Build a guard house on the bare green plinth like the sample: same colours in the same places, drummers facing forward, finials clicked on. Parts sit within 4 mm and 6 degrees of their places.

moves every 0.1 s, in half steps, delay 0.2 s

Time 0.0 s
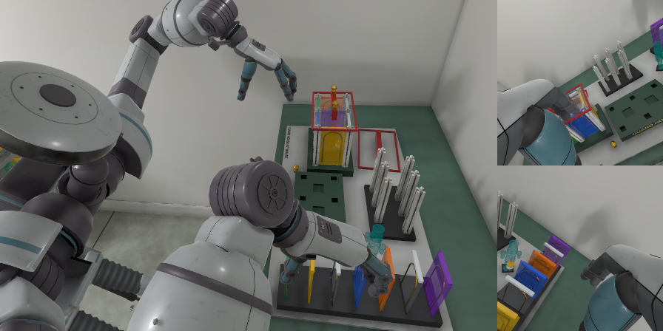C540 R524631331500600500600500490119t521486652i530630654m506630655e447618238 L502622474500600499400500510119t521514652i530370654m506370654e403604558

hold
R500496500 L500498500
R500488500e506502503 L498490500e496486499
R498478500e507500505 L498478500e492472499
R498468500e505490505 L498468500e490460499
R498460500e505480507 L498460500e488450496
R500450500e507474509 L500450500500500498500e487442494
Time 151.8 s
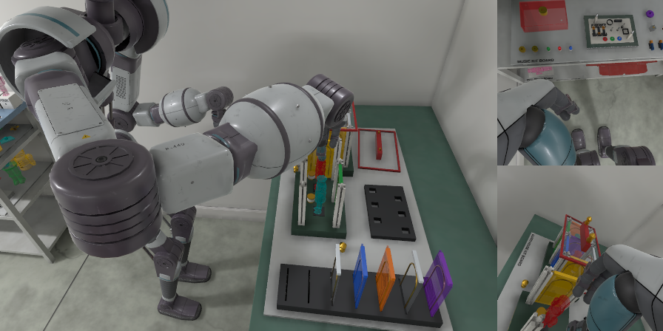C540 R540642430501600504548496588037t521529653i534587654m509587654e450572326 L448710505437566458429429496119t521514652i530370654m506370654e356681556

R492504413499538498500
R491506416499540498500
R493506415498540501500
R493508415498538501500e440498478
R493508415499538498500e441498480
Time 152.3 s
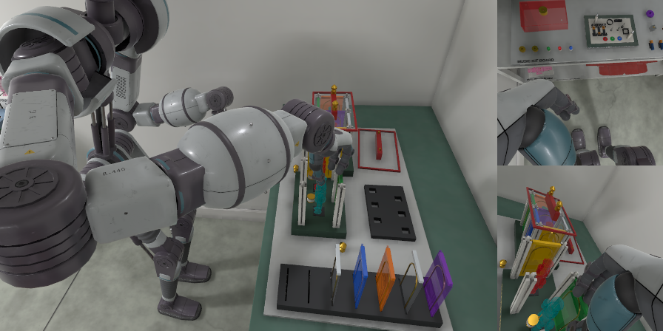C540 R538643407503600504576495564037t521529653i534587654m509587654e431571317 L448710506437566458429429496119t521514652i530370654m506370654e356681556

R493506415499540498500e444500483
R491508416498540501500
R493504415498538501500
R491508416498538501500
R493508415499540498500
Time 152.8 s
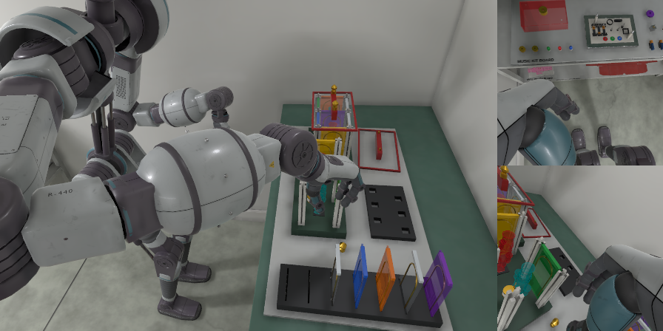C540 R536645385504600503594495533037t521529653i534587654m509587654e416571312 L448710506437566458429429496119t521514652i530370654m506370654e356681556

R493506415499540498500
R493506415497538499500e466502494
R494510423498536501500e477496496
R495520442498532501500
R496524463498522501500
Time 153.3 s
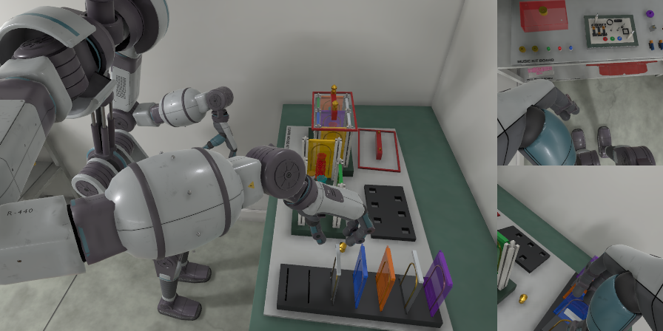C540 R534647362505600501600495498037t521529653i534587654m509587654e404573309 L448710506437566458429429496119t521514652i530370654m506370654e356681556

R498514484497510499500
R500504496
hold
hold
hold
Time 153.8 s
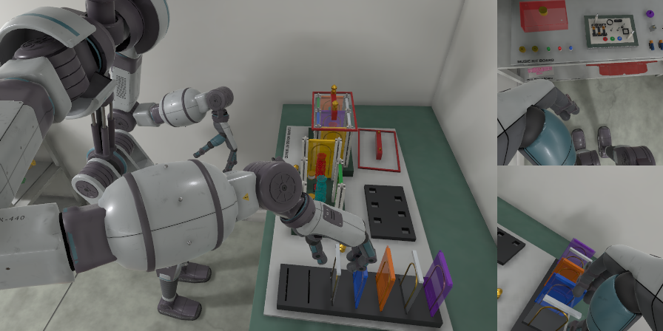C540 R533651353505600500598495481037t521529653i534587654m509587654e402574309 L448710506437566459429429496119t521514652i530370654m506370654e356681556

R505506509501500504500t500503500i500499500m500499500
R509512518t500506500i500496500m500495500
R512518519500500504500
R510522515t500505500i500496500m500495500
R507524512501500502500t500504500i500496500m500495500
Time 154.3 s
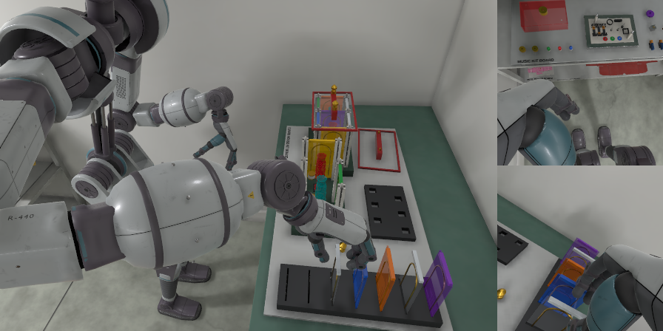C540 R534652355503600500598497481031t521533653i534585654m509584654e405574309 L448710506437566459429429496119t521514652i530370654m506370654e356681556

R503524507t500504500i500496500m500495500
R501514504t500504500i500496500m500495500
Rt500504500i500496500m500495500
R501500502t500504500i500496500m500495500
Rt500504500i500495500m500495500
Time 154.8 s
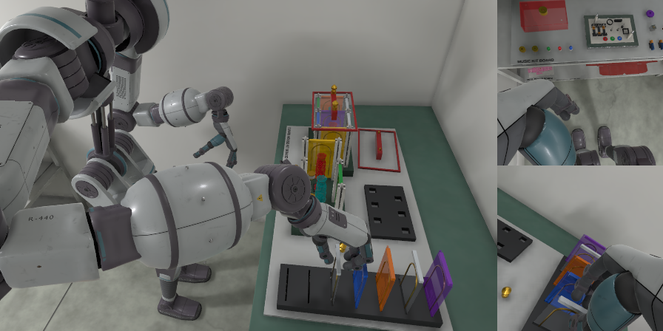C540 R536657357502600500598498481017t521539653i534579654m509576655e409575310 L448710506437566459429429496119t521514652i530370654m506370654e356681556

Rt500504500i500495500m500495500
Rt500504500i500495500m500495500
Rt500502500i500495500m500499500
R500498500t500499500i500495500
R500494500i500495500
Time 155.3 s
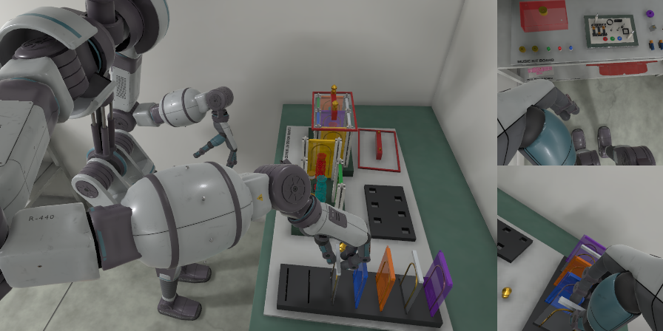C540 R536657358502600500598498481006t521544654i534571655m509570655e409575310 L448710506437566459429429496119t521514652i530370654m506370654e356681556

R500478500t500505499i500499500m499497499
R500460500t501513496i499497498m499494497
R499442503t502519494i498495497m499492496
R498430507t502518494i498493497m500492496
R499416524e503474501
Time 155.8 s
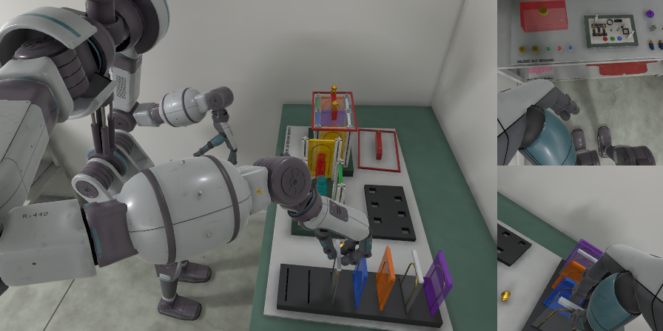C540 R536652358502600500598498481003t521545653i534569655m509569654e408574310 L448710506437566459429429496119t521514652i530370654m506370654e356681556

R496410546t501516495i499492497
R496418572m499492497
R492438591
R492450602500500500500
R493454605e560474518
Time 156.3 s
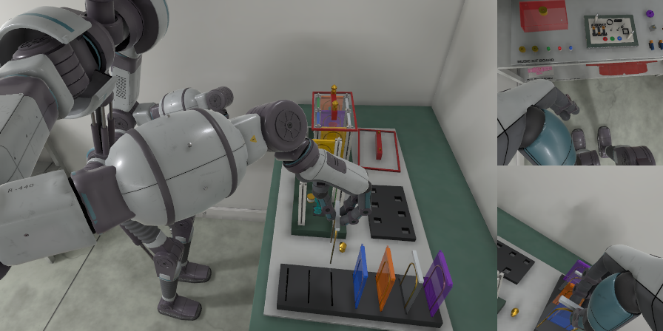C540 R535631369502600500598498481003t522546653i534569654m510569654e409569310 L448710506437566459429429496119t521514652i530370654m506370654e356681556

R491456606e566468522
R491454606500500500500
R491458606
R491458606500500500500
R491458604e580464540
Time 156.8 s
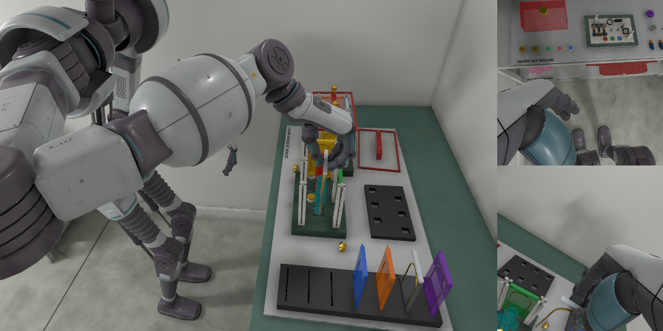C540 R532618397503600500598497481003t522546653i534569654m510569655e425563315 L448710506437566459429429496119t521514652i530370654m506370654e356681556

R491456604e579458545
R491454604499500498500e582460552
R491458606e582458556
R491466604
R492474597
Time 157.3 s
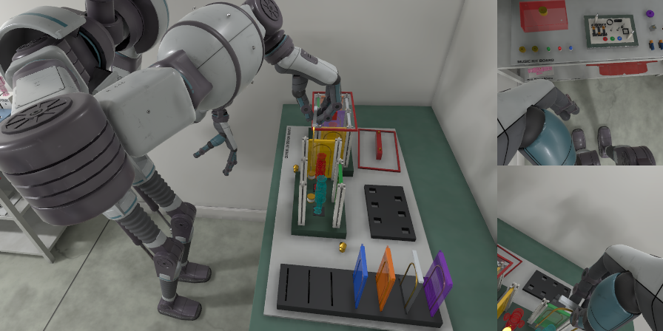C540 R530607425504600500598496480003t522546653i534569654m510569655e445554325 L448710506437566459429429496119t521514652i530370654m506370654e356681556

R495510566
R498534533
R499532509
hold
hold
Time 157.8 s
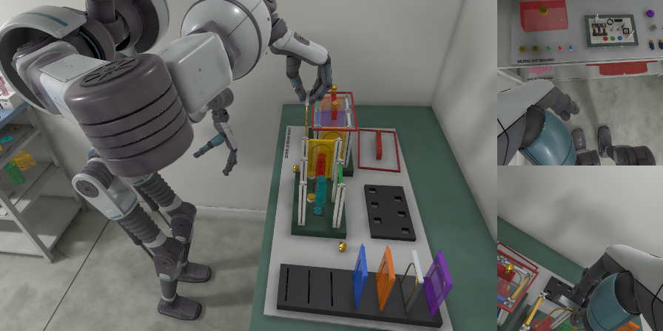C540 R529607443504600499598496481003t522546653i534569654m510569655e462550338 L448710506437566459429429496119t521514652i530370654m506370654e356680556

hold
hold
hold
hold
R499500498500498500500e498494501
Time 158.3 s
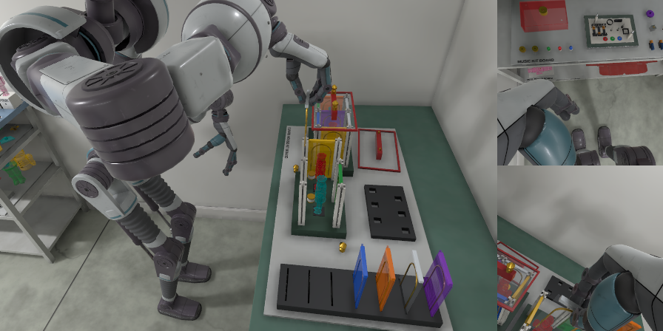C540 R529608443504600500598496481003t522546653i534569654m510569655e462551338 L448710506437566458429429496119t521514652i530370654m506370654e356680556

R498500501498496501500e497492499
R498500501497496499500
R500498500497496499500
R500502500498494501500
R500500500498496501500
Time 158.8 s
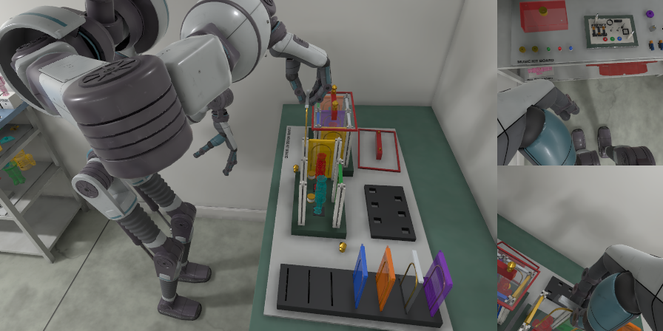C540 R529608443505600498598495483003t522546653i534569654m510569655e462550338 L448710506437566458429429496119t521514652i530370654m506370654e356680556

R500504500
R500508500
R500512500
R500512500500498500500
R500512500
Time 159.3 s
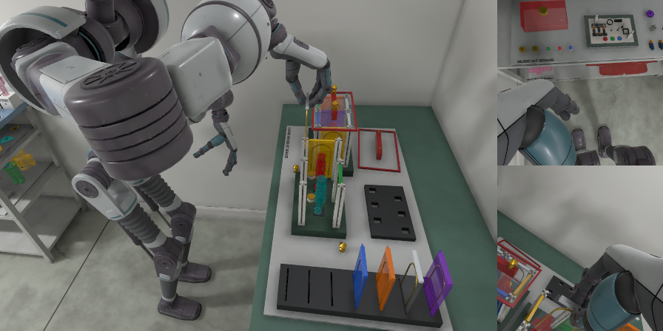C540 R529609443504600497599495485003t522546653i534569654m510569655e462551338 L448710506437566459429429496119t521514652i530370654m506370654e356680556

R500512500500500500500
R500512500
R500512500
R500512500
R500512500
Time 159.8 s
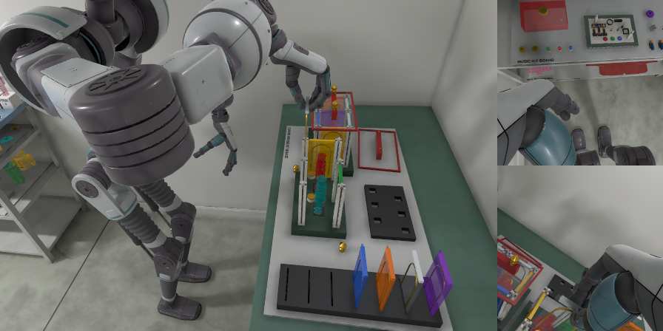C540 R529612443504600497599495486003t522546653i534569654m510569655e462553338 L448710506437566459429429496119t521514652i530370654m506370654e356680556

R500510500
hold
hold
R500504500
R500524500e503506501
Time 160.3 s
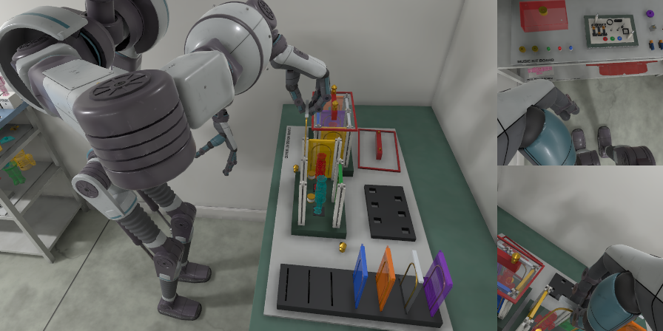C540 R529615443504600497599496486003t522546653i534569654m510569655e463554338 L448710506437566459429429496119t521514652i530370654m506370654e356680556

R500546500e504516500
R500562500e507530502
R500570500e509538501
R500574500e509540501
R500574500e507540502
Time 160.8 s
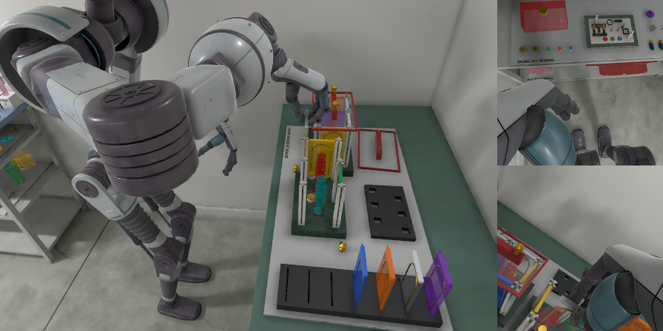C540 R529625443504600497599496486003t522546653i534569654m510569655e464558338 L448710506437566459429429496119t521514652i530370654m506370654e356680556

R500570500e505538502
R500572500e506540504
R500564500m499491496e507536502
R500546500
R500530500
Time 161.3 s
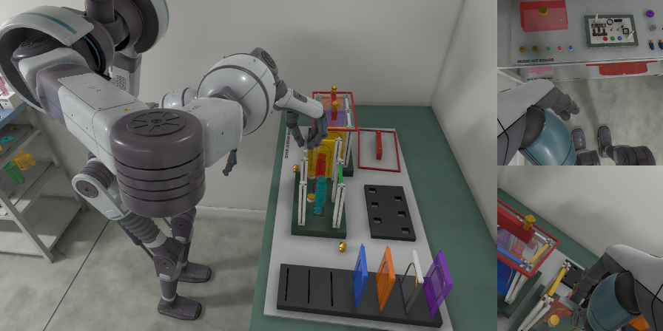C540 R529644442504600497599496486003t522546653i534569654m510569655e466568339 L448710506437566459429429496119t521514652i530370654m506370654e356680556

R500516500
hold
R498504501
hold
hold
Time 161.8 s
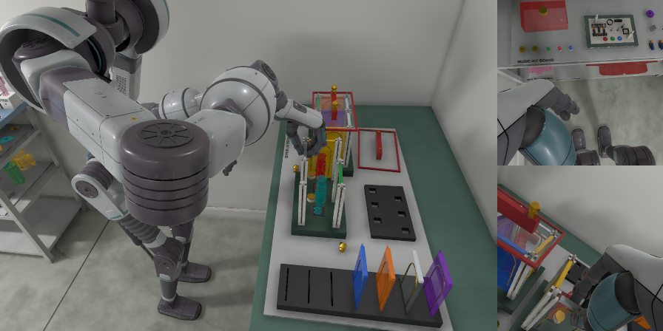C540 R529650443504600497599495486002t522546653i534569654m510569654e467573339 L448710506437566459429429496119t521514652i530370654m506370654e356681556

Rt501512496i499494498m499494497
R500500500t500504499i500498499m500498499
Rt500499500i500501500m500501500
hold
R500498500i500501500m500501500
R500492500t500499500i500501500m500501500
R500476500t500497500i500503500m500503500
R501460497t500493500i500506500m500508500
R505456481t500491500i500509500m500510500e481472484
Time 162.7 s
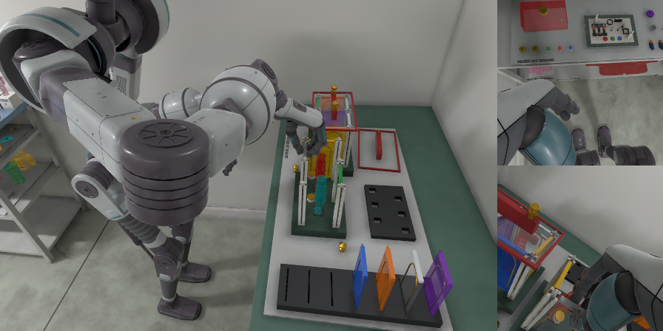C540 R528649443504600497599496486007t522543654i534571655m510571655e466572339 L448710506437566459429429496119t521514652i530370654m506370654e356681556

R510464458t500490500i500511500m500511500e463474471
R514482424500502500500t500491500i500511500m500510500e439486453
R518500401e422500442
R521510387502502499500e416506442
R523510386502502499500t500499500e415506445
